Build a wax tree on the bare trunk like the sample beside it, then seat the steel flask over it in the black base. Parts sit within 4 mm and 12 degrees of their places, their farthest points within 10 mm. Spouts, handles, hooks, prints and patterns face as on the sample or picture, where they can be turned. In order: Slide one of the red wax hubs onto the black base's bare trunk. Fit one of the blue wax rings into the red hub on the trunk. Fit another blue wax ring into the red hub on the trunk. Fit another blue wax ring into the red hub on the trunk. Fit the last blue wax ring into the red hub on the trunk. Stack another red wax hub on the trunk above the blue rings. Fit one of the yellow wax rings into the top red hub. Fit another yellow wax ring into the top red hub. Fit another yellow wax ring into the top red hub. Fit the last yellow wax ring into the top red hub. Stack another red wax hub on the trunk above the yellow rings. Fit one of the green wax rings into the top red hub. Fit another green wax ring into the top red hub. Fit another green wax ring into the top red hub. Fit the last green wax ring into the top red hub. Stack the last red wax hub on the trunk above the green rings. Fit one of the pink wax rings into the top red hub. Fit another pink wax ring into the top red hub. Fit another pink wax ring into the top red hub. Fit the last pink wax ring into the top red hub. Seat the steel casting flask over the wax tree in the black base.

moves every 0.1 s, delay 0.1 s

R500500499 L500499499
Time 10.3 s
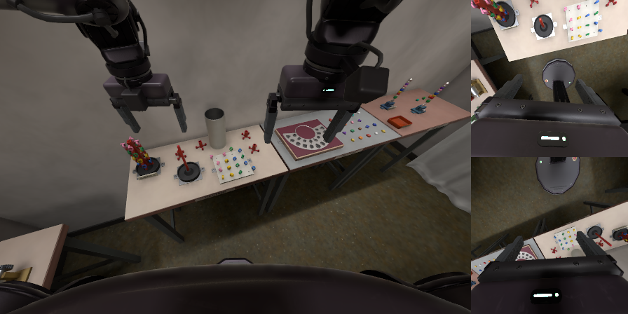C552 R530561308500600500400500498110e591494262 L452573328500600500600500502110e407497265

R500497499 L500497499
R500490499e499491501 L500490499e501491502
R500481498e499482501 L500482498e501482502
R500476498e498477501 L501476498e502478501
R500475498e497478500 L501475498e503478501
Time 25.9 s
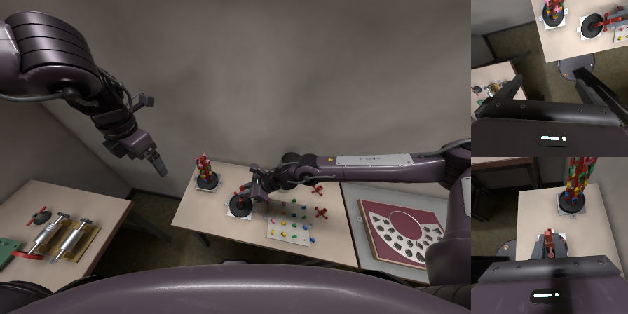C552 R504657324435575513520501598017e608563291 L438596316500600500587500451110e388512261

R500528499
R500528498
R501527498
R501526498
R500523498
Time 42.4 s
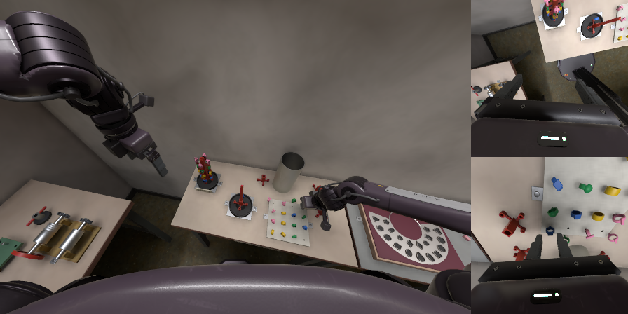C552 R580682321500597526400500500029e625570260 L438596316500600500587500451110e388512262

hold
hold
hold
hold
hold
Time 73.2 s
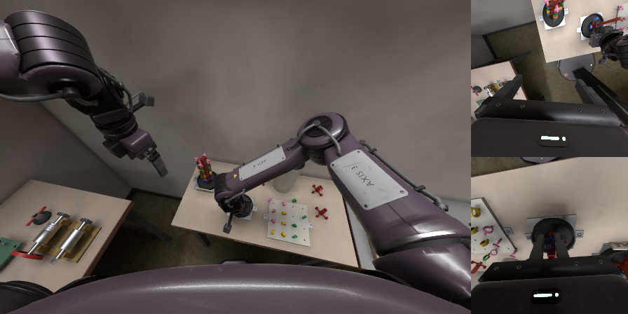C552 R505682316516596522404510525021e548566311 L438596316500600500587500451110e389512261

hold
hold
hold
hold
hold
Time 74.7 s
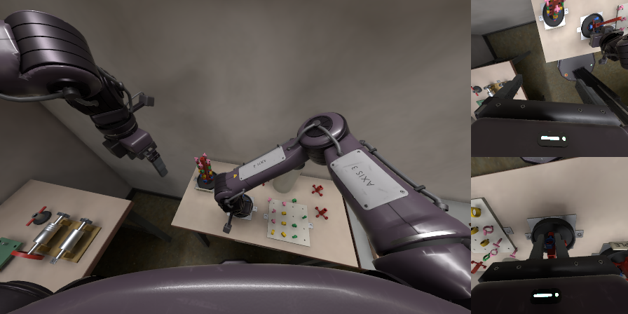C552 R505681316516596522404510525021e548566311 L438596316500600500587500451110e389512261

hold
hold
hold
hold
R501495497500501500500
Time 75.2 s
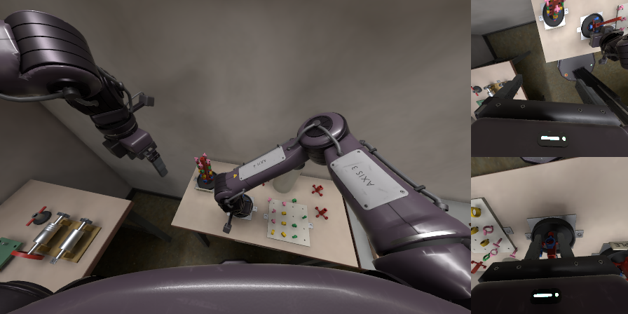C552 R505681316516596522404510525033e548566311 L438596316500600500587500451110e389512261

R501489494500503500500
R504481489500508501500
R509474485500513501500
R521473484500518501500
R533477485501523500500
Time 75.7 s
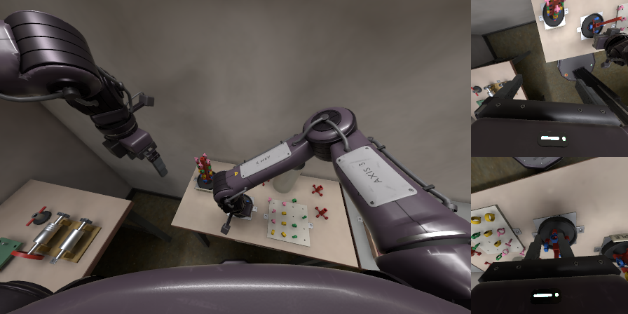C552 R507672311518597519408509539033e554561312 L438596316500600500587500451110e389512261

R544484490502529500500
R553490495501533501500e544490496
R556494499500534502500e551489492
R555497502499534503500e557493486
R554499506499533504500e559495480
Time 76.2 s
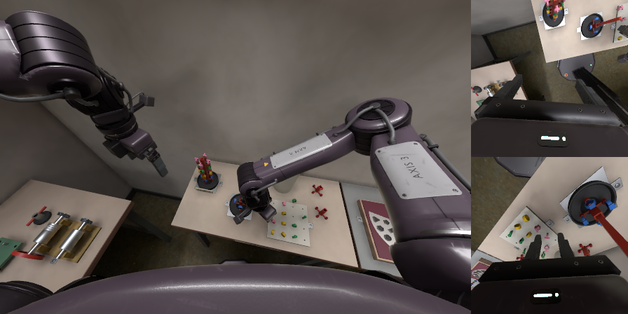C552 R533665308524597508445507583033e580555308 L438595316500600500587500451110e388511261

R553501509499533505500
R552502512500533507500
R550501514500533509500
R550501516501532510500e550504456
R549502519503532511500
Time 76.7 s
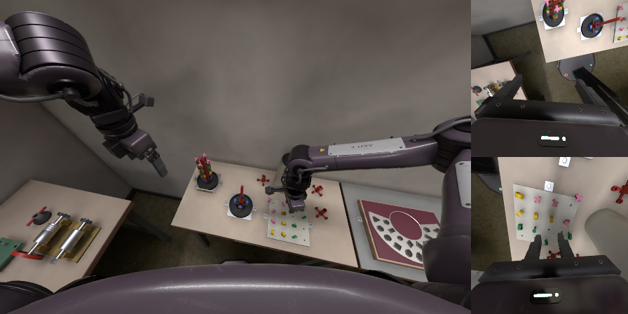C552 R561666315511599495505505600033e610555288 L438596316500600500587500451110e388512261

R548503522505532511500
R546503525506531512500
R545504528508530512500
R544504531510530512500
R542507533512529512500
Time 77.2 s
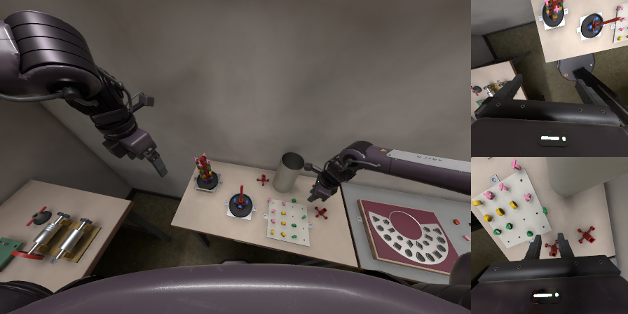C552 R589669331485598509564502577033e624558267 L438596316500600500587500451110e388512261

R539509534514528511500
R531512529514526508500
R521515522512522506500
R510513513509516503500
R502510505505511501500
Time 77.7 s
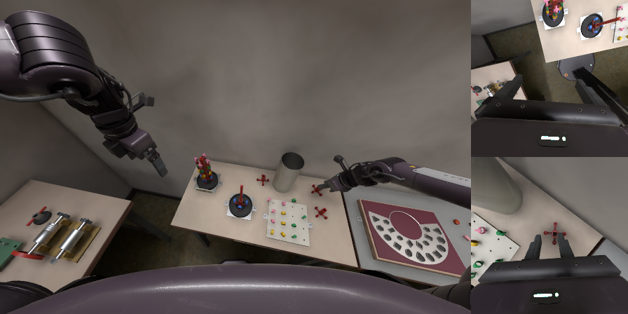C552 R605676345482591538591501542033e626563261 L438596316500600500587500451110e387512261

hold
R497501499501501500500
hold
hold
hold
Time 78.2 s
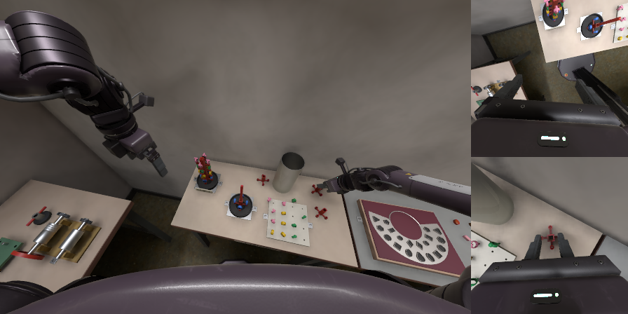C552 R605677345483590541593500537033e626564262 L438596316500600500587500451110e388512261

hold
hold
R497498499
hold
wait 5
R500504501
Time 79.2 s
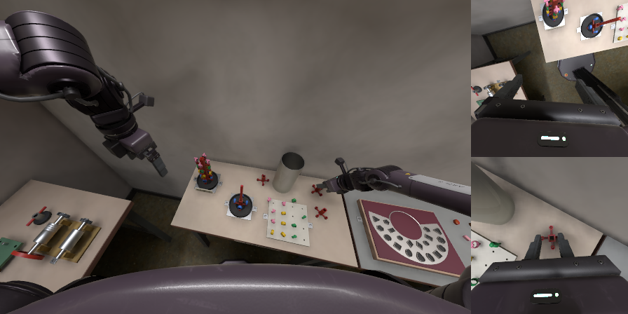C552 R604677345483590541593500538033e626563261 L438596316500600500587500451110e388512261

R501510502
R501515501
R501518501
R500516500e493506515
R499512499e494504512
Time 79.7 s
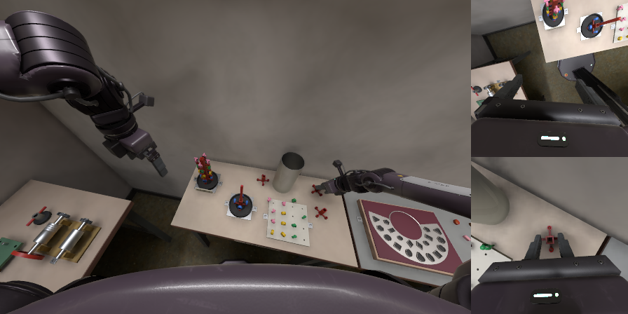C552 R605686346483590540593500538033e623567267 L438596316500600500587500451110e388512261

R499505500e497504505
Re499503501
hold
R499498499500500500482
hold
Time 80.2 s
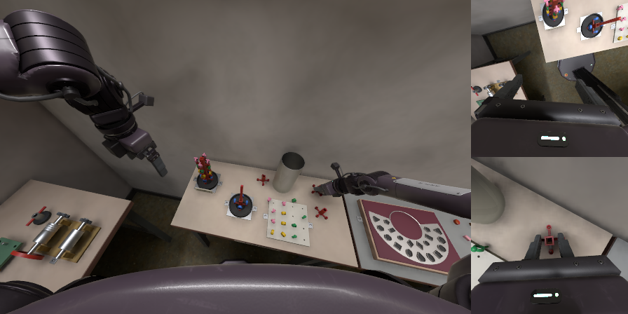C552 R605687346483590540593500538033e623567268 L438595316500600500587500451110e388512261

hold
hold
hold
hold
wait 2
R500494499501499499500
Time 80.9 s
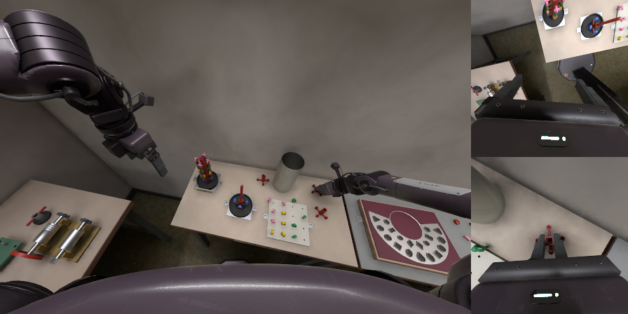C552 R605687346483590540593500538017e623567268 L438595316500600500587500451110e388512261

R499489499
R492484496500497499500
R483479491499493499500
R471474487498490499500
R462472482498487499500
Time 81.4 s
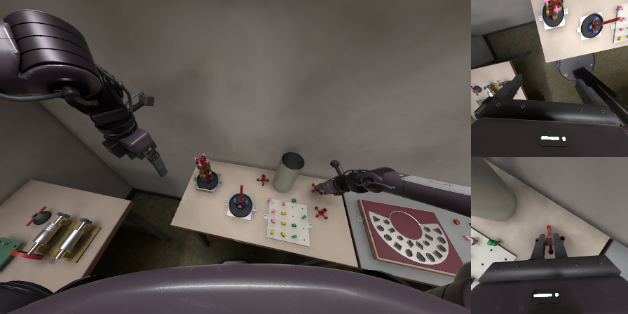C552 R598678343481591538588499547017e625563263 L438595316500600500587500451110e388512261

R458472481498486499500
R457472481499486500500
R456472482499486500500
R456473482499486500500
R455472482500486500500e500493503
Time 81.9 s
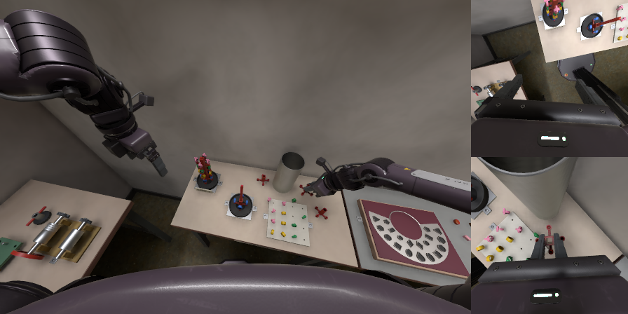C552 R572661333472591529571499570017e627559258 L438595316500600500587500451110e388512261

R455472483500486501500e499492506
R455472484500486501500
R455472485500486501500
R454471487501486501500
R455473488501486501500
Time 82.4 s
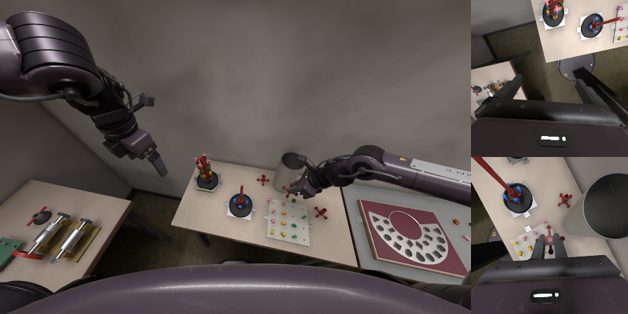C552 R547646325464591522550499587017e626557263 L438596316500600500587500451110e388512262

R454473489500486501500
R453474490500487501500e486489531
R452475492500488501500e480487536
R452477493500488501500e477487537
R454482495500489501500
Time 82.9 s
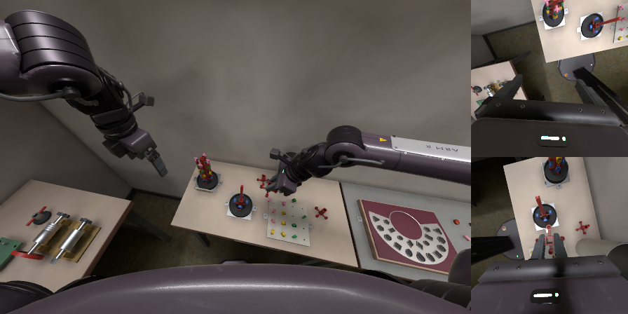C552 R524634321459590514529499596017e617551280 L438596316500600500587500451110e388512261

R458488496500491500500
R469494496500495500500
R481497497500497501500
R492498498
R499499498
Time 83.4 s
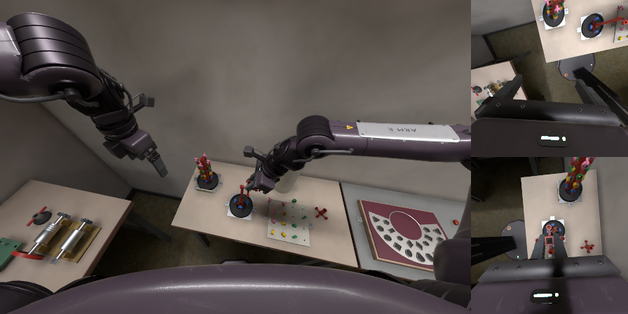C552 R510631319457590509520500598017e608549291 L438596316500600500587500451110e388512261

hold
hold
hold
hold
hold
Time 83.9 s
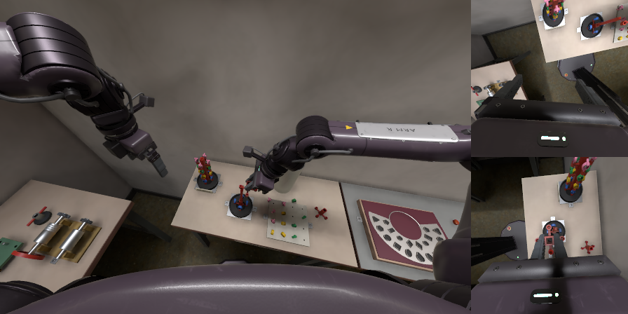C552 R510631319457590509520500598017e608549291 L438596316500600500587500451110e388512261

R501499500
hold
R501500499
hold
hold
hold
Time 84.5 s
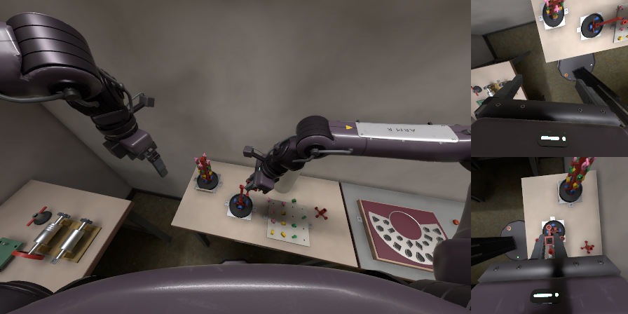C552 R510631319457590509520499598017e608550290 L438596316500600500587500451110e388512261

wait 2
R497499502
R492500506
R489501509
R488502510499500499500
R491503507
R496505502
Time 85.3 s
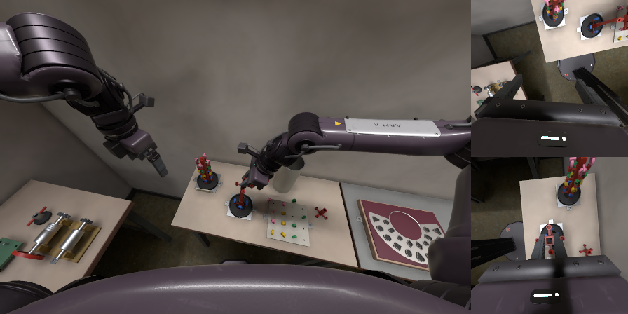C552 R505632324458590508520500598017e602550296 L438596316500600500587500451110e388512261

R500507499
R501507498
R501507499
R501507499
R501508499
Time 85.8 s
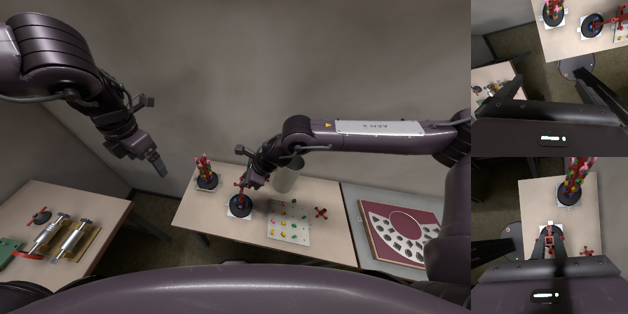C552 R504636324458590508520500598017e602552297 L438596316500600500587500451110e388512261

R500510499
R500516499
R501523499e497510503
R501527499e496510504
R501527499
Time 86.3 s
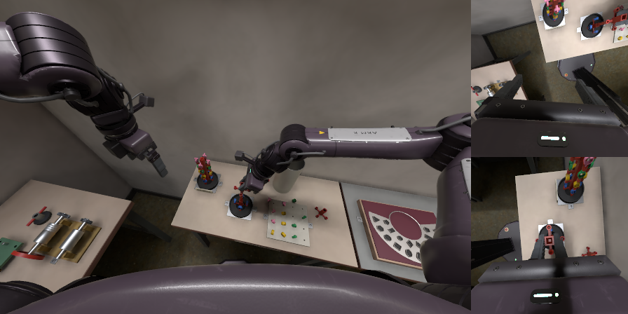C552 R505645324458590508520500598017e600556298 L438595316500600500587500451110e388512261

R500527498
R501528499
R501528499
R501527498
R501522499
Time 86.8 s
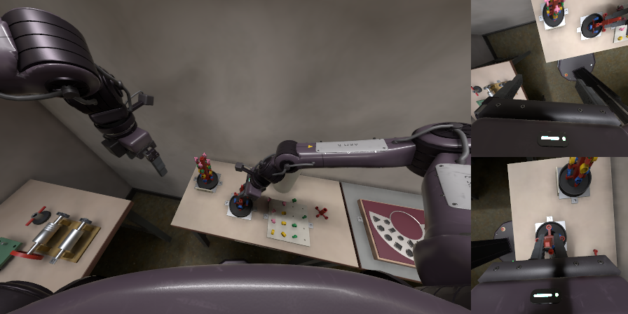C552 R505660324458590508520500598017e597564299 L438595316500600500587500451110e388512261

R501517499
R500512499
R500508499
hold
R501500499
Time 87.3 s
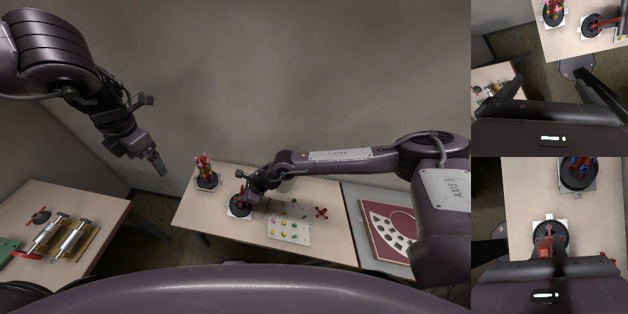C552 R505668324458590508520500598017e596567299 L438595316500600500587500451110e388512261

hold
hold
hold
hold
R500499499500500500517
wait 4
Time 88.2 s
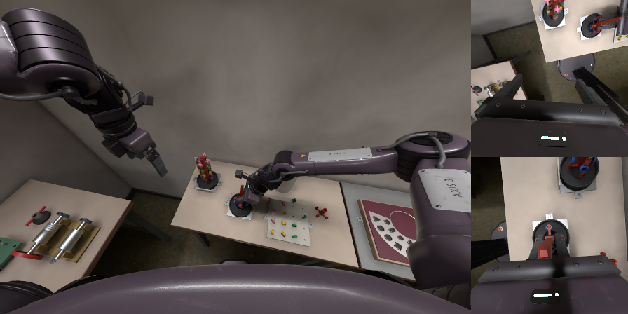C552 R505668324458590508520500598034e596567299 L438595316500600500587500451110e388512261

hold
hold
hold
R503495499
R506490498
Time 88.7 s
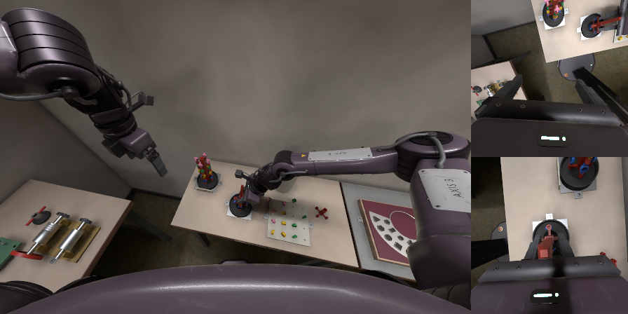C552 R505666324458590508520500598034e597567299 L438595316500600500587500451110e388512261

R511487496501498499500
R516488492500495497500
R525493485499490494500
R533499478499484490495e504484498
R539507472500480485500
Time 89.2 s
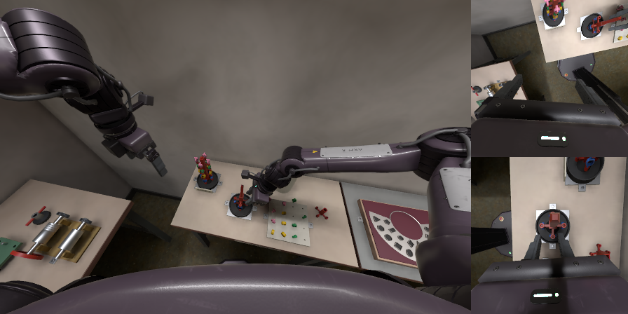C552 R516663318466594502505499600034e601560296 L438595316500600500587500451110e388512261

R541514468501477481500
R540519465503476479500
R539520465505476479500e486508508
R538520466507477480500e492519504
R537520468508478481500e492526502
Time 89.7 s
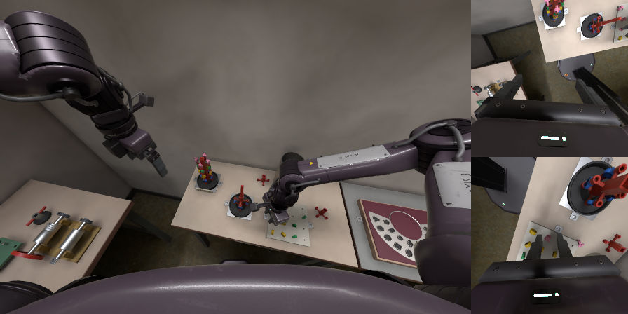C552 R538673300502600502461499592029e598562299 L438596316500600500587500451110e388512261

R533519473507480484500e496526500
R526516480506484489500e501525494
R517512487505489493500e504520493
R510509493504494495500e501515496
R504505497
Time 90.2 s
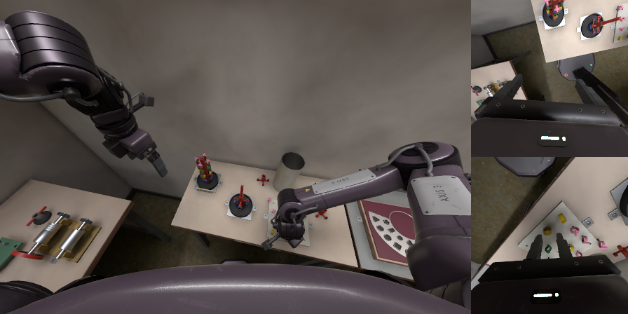C552 R550682291519597516438499578029e597574297 L438596316500600500587500451110e388512262

hold
R500499499500500500500
hold
hold
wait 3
R500501500502499502500
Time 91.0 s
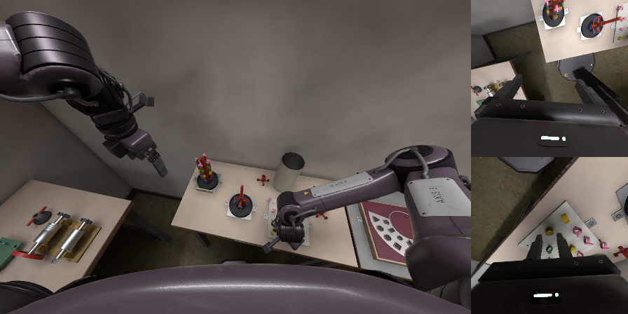C552 R550682291520597517438499578029e597574297 L438596316500600500587500451110e388512261

R499504499503498503500
R499506498505497504500
R499507499507496505500
R500509499505498504500
R500510499502499502500
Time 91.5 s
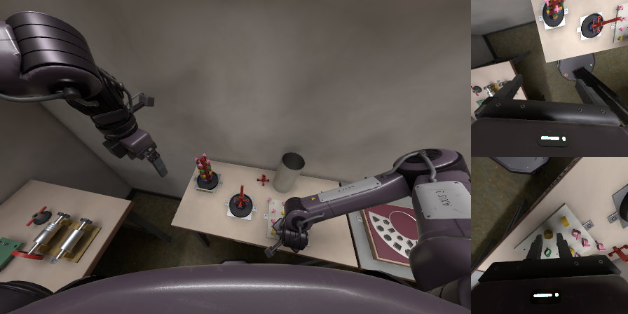C552 R550685291513596525434489575029e602574293 L438596316500600500587500451110e388512261

R500510500
R500508500
R500504499
R500501498
hold
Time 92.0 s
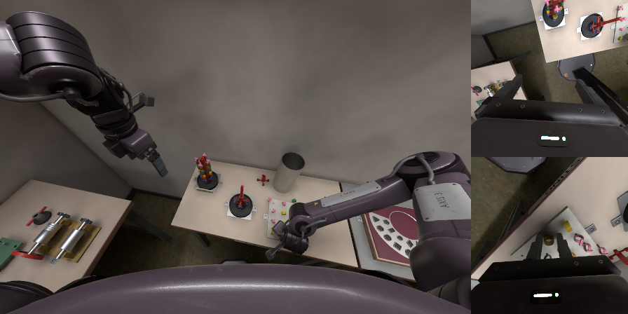C552 R550689291512596526434488574029e602575293 L438596316500600500587500451110e388512261

R500500499500500500492
hold
hold
R500499499
hold
hold
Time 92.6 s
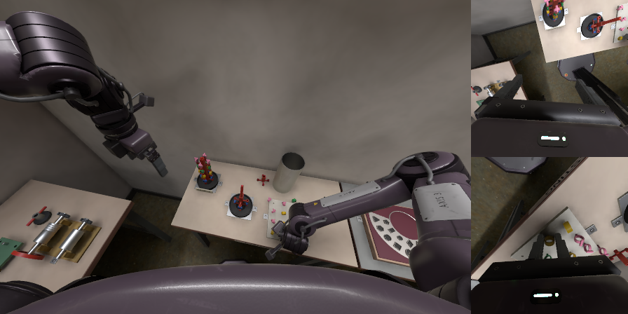C552 R550689291512596526434488574021e601576293 L438596316500600500587500451110e388512262

hold
hold
R501494499501500501500
R500488498
R499484499501499500500
R495481503501497500500
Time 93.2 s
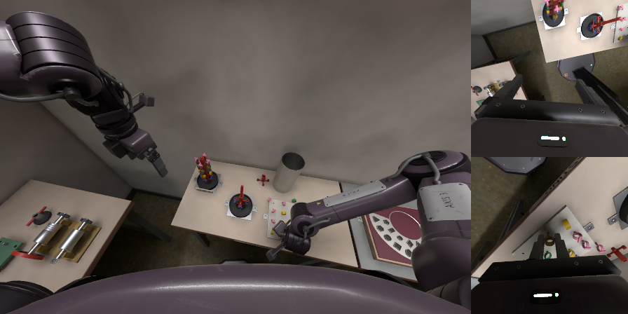C552 R550685291511596527434487574021e603573293 L438596316500600500587500451110e388512262

R485478509500492499500
R474477515501488499500
R464480520501485499500
R458483523501483499500
R456485523500482499500
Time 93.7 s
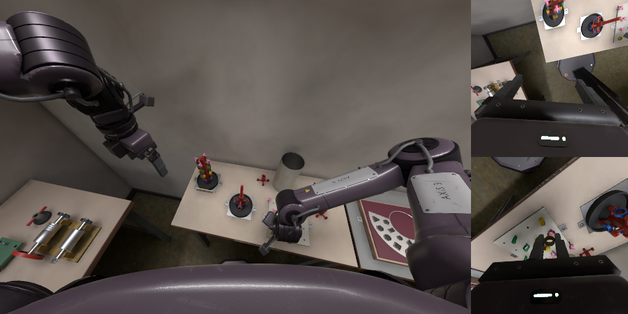C552 R534674300505595530418487556021e593570301 L438596316500600500587500451110e388512262

R456486522500482500500
R456485522500482501500
R457485521499483500500
R461486519499485500500
R467488517500487501500
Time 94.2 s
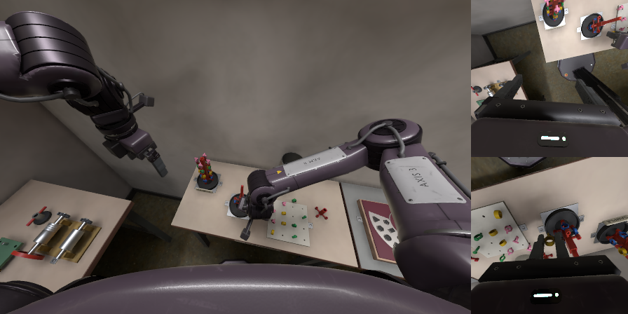C552 R509666313495596529404487524021e578565308 L438596316500600500587500451110e388512261

R478492513500491501500
R490497508500494500500
R496499504
R500500501
hold
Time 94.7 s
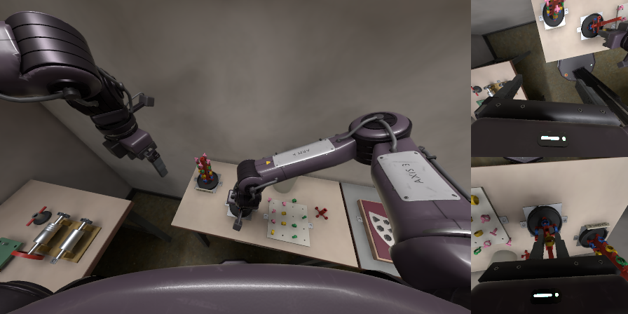C552 R504665317492596528402487517021e574564310 L438596316500600500587500451110e388512261

hold
hold
hold
hold
R502500498
hold
hold
R501499499
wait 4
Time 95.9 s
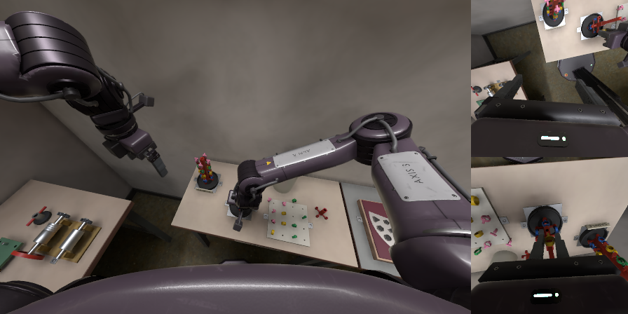C552 R504665316492596528402487517021e574564310 L438596316500600500587500451110e388512261

hold
R501502500500499501500
R501505500
R502507500
R501507499
R501507499500499501500e499500500
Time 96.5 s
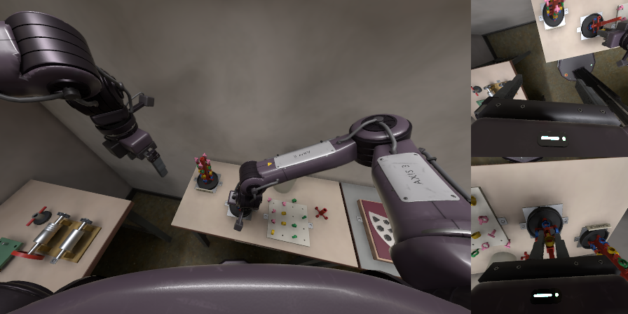C552 R504668317491596528402486516021e575565309 L438596316500600500587500451110e388512261

R501506499e499497501
R501504499500500500500e497499501
R500503499e496500501
R501502499
hold
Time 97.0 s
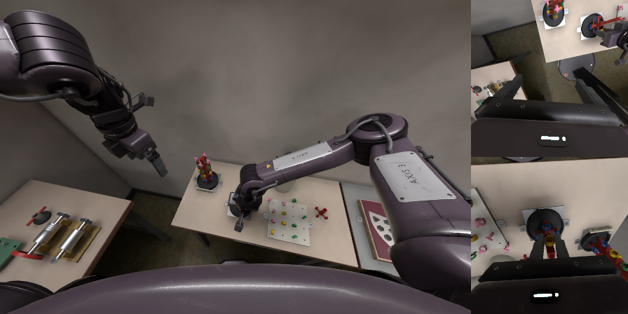C552 R504670317491596528402486515021e574564310 L438596316500600500587500451110e388512261

hold
hold
R501499499500500500512
hold
hold
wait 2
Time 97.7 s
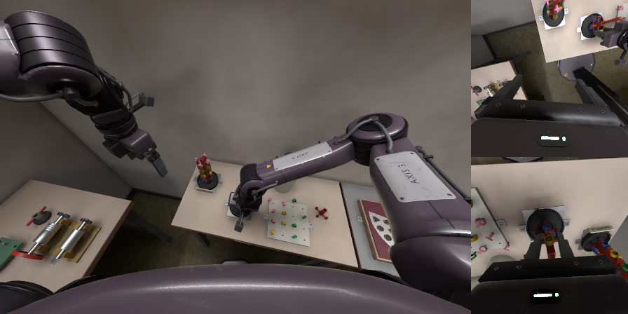C552 R504670317491596528402486516033e574564310 L438596316500600500587500451110e388512261

hold
hold
hold
R500497497500501500500
R500493495500503500500
